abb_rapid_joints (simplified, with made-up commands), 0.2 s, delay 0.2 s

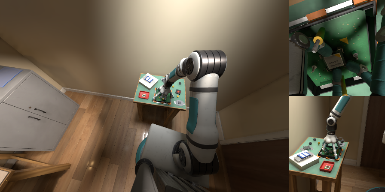R joints -20 43 108 9 28 -14, 530 191 15, -1 7 -100, 89 45 2, 36, tips 0 -27 133, 106 -35 135, 15 20 132, -15 21 133, -102 -33 138. Torso joints 704. Camera 7 209 834, 48 16 -86, 31 -95 0
MoveAbsJ [-20.1,43.3,107.6,8.6,28.2,-14.1], v10, fine, tool0;
g_MoveTo 35.9;
Set_thumb [0.0,-26.7,132.6];
Set_index [106.5,-35.0,134.9];
Set_middle [15.0,20.2,131.9];
Set_ring [-15.0,21.1,132.9];
Set_little [-102.0,-32.8,138.5];
Set_torso [704.3];

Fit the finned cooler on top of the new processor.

g_MoveTo 44.0;
Set_thumb [0.0,-30.9,132.6];
Set_index [109.5,-36.0,131.9];
Set_middle [17.4,23.7,131.9];
Set_ring [-17.4,24.6,133.0];
Set_little [-107.5,-34.9,134.1];
